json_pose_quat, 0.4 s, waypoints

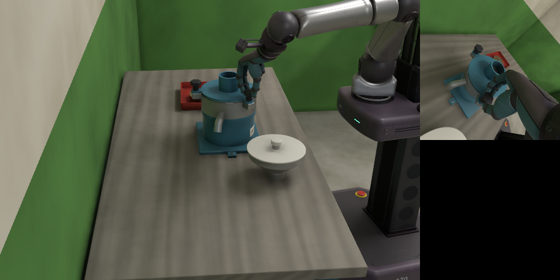R 544 148 194, 0 0 -100, 26 -97 0, 23, tips 13 27 124, 24 65 125, 6 65 125, -10 43 56, -22 42 51. Base. Camera 996 1455 784, -22 -85 -48, -97 25 0
{"arm": {"position": [0.544, 0.148, 0.194], "rotation": [0.001, 0.992, 0.129, 0.001], "gripper": 0.023, "thumb": [0.013, 0.027, 0.124], "index": [0.024, 0.065, 0.125], "middle": [0.006, 0.065, 0.125], "ring": [-0.010, 0.043, 0.056], "little": [-0.022, 0.042, 0.051]}, "base": [0.000, 0.000, 0.000]}

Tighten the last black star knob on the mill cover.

{"arm": {"position": [0.546, 0.149, 0.199], "rotation": [-0.001, 0.991, 0.132, 0.002], "gripper": 0.038, "thumb": [0.014, 0.017, 0.124], "index": [0.024, 0.075, 0.125], "middle": [0.006, 0.075, 0.125], "ring": [-0.011, 0.042, 0.057], "little": [-0.021, 0.041, 0.051]}}
